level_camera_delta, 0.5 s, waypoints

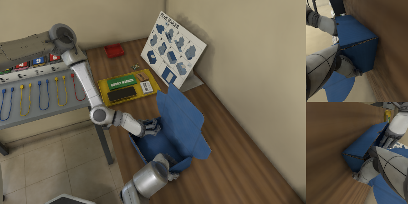R 79 769 338, 70 71 9, -43 32 84, 13, tips 16 36 133, 24 65 135, 7 65 134, -11 71 131. L -6 736 544, 74 39 55, -59 -3 81, 17, tips 16 -36 136, 27 -59 136, 7 -79 136, -11 -50 126. Base. Camera 795, 0 74 68, 100 1 0

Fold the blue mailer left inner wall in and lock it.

R503513500500502495487t500505499i500498500m500500500r500501501 L498520500499499502485t502490498i499503499m500500500r500493503 B500500500
